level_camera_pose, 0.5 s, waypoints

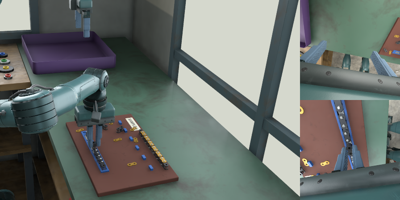R -125 681 1080, -1 100 0, -93 -1 -38, 13. L -224 460 1514, 0 100 0, 39 0 -92, 110. Base. Camera 727, 3 44 90, 100 -7 0
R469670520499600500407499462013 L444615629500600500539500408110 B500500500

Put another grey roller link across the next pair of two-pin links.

R468673520499600500407499462000
